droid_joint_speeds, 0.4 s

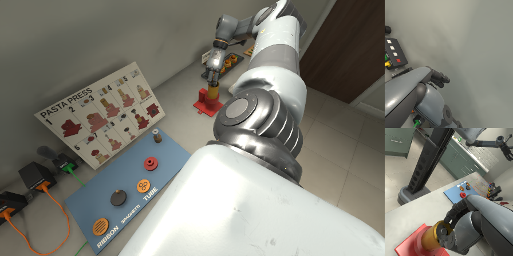R joints 49 95 -100 46 -24 95 26, 345 -632 190, 1 0 -100, -15 99 0, 24, tips 17 26 123, 25 68 125, 6 67 125, -13 40 65. L joints -18 51 38 127 -87 47 -94, 475 281 495, 50 -87 4, -82 -45 36, 96, tips 17 13 122, 29 -106 123, 6 -107 125, -18 -107 121. Torso joints 755. Base. Head -56 55. Camera 90 -60 679, 32 -47 -82, -83 -56 0

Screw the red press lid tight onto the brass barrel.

[0.04, 0.10, 0.04, 0.10, -0.03, 0.03, -0.01, 0.62, 0.000, -0.019, 0.000, 0.000, 0.018, 0.000, 0.000, 0.020, 0.000, 0.001, 0.000, 0.004, 0.00, -0.01, 0.01, 0.00, 0.01, 0.00, -0.01, 0.00, 0.000, 0.000, 0.000, 0.000, 0.000, 0.000, 0.000, 0.000, 0.000, 0.000, 0.000, 0.000, 0.000, 0.000, 0.000, 0.000, 0.00, 0.00]
